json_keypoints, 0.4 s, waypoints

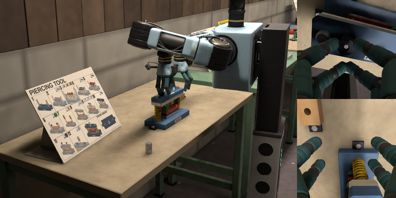R 363 -239 119, 0 0 -100, -99 16 0, 66, tips 19 -41 131, 19 41 131, -19 41 131, -19 -41 131. L 356 -8 155, -1 0 -100, 6 -100 0, 16, tips 19 16 130, 19 -17 130, -19 -5 126, -19 5 127. Base. Camera -237 1608 665, 37 -88 -30, -92 -38 -1
{"right": {"points": [363.0, -239.4, 239.3, 405.8, -245.8, 119.3, 320.7, -231.7, 119.2], "thumb": [19.1, -41.3, 131.5], "index": [18.6, 41.1, 131.1], "middle": [-18.6, 41.3, 131.0], "ring": [-18.6, -41.3, 131.1]}, "left": {"points": [356.8, -8.6, 275.0, 356.8, -26.2, 155.0, 354.6, 10.0, 155.1], "thumb": [19.2, 15.8, 129.6], "index": [18.6, -16.7, 130.2], "middle": [-18.6, -5.1, 126.4], "ring": [-18.6, 4.8, 126.6]}, "base": [0.0, 0.0, 0.000]}

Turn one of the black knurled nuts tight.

{"right": {"points": [362.9, -239.6, 239.3, 406.0, -246.1, 119.4, 320.5, -231.9, 119.2], "index": [18.6, 41.9, 131.1], "middle": [-18.6, 41.6, 131.1], "ring": [-18.6, -41.5, 131.1]}, "left": {"points": [356.8, -2.1, 275.4, 352.2, -11.8, 155.4, 359.6, 8.2, 155.4], "thumb": [18.6, -8.3, 117.7], "index": [18.6, 19.9, 108.1], "middle": [-18.6, 18.7, 110.6], "ring": [-18.6, -19.2, 109.6]}, "base": [-0.1, 0.1, 0.000]}
